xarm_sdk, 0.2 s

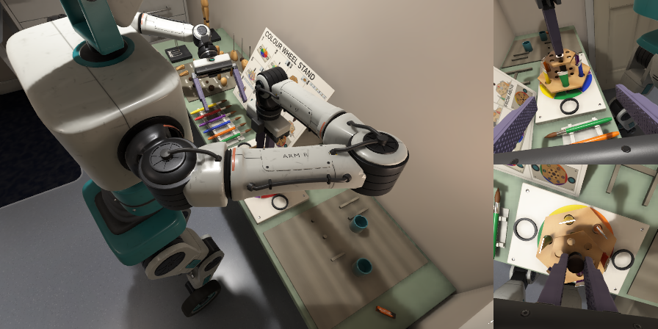R 360 -132 142, 0 0 -100, -4 -100 0, 25. L 384 97 165, -25 -85 -47, -96 29 0, 128. Base. Camera -13 -482 787, 38 44 -82, 77 -63 2
right.set_servo_cartesian([359.7, -132.4, 142.3, -180.0, 0.1, -2.3])
right.set_gripper_position(167)
left.set_servo_cartesian([384.3, 96.7, 164.9, -179.6, -62.1, -106.9])
left.set_gripper_position(850)
base.move(0.0, 0.0, 0.0)

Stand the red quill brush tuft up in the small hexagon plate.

right.set_servo_cartesian([358.7, -132.7, 143.3, -180.0, 0.0, -29.3])
right.set_gripper_position(93)
left.set_servo_cartesian([384.2, 96.9, 165.1, -179.5, -62.0, -107.0])
